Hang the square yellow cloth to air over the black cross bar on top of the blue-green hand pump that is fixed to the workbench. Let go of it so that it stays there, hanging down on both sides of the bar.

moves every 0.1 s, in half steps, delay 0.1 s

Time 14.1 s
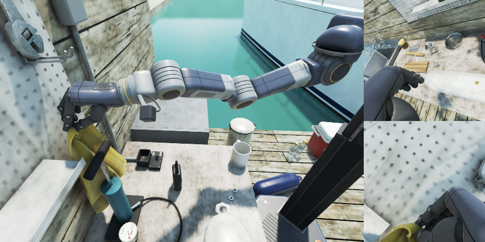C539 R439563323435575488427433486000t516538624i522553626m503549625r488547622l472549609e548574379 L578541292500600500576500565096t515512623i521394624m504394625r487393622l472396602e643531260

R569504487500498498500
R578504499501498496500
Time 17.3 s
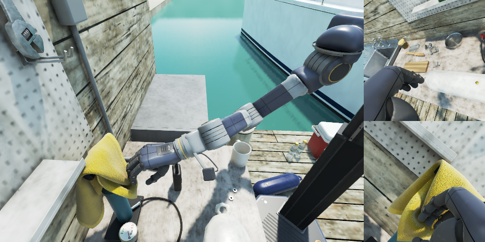C539 R471609320451587490415450482029t515525624i521569625m504569625r487568622l472569609e564607388 L578541292500600500576500565096t515512623i521394624m504394625r487393622l472396602e643531260

R506494500t500497500i500503500m500502500r500505500l500506500
R522482505t500493500i500507500m500507500r500509500l500509500
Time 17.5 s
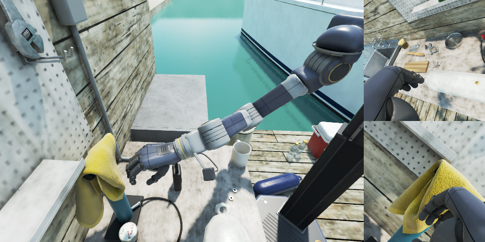C539 R471609320451587490415450482029t515525624i521570625m504569626r487569622l472570609e564607388 L578541292500600500576500565096t515512623i521394624m504394625r487393622l472396602e643531260

R539472509t500495500i500504500m500505500r500506500l500506500
R550464510t500489500i500510500m500511500r500511500l500510500
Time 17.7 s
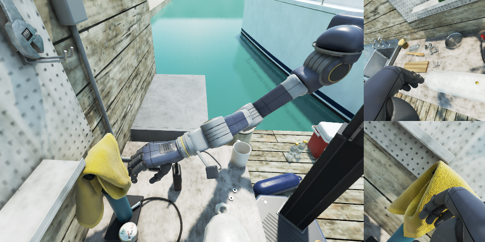C539 R474607320451587490415450482038t515521624i521574625m504573625r487574622l472576609e564608388 L578541292500600500576500565096t515512623i521394624m504394625r487393622l472396602e643531260

R556458509t500496500i500504500m500504500r500504500l500504500
R558452510t500489500i500511500m500511500r500511500l500511500
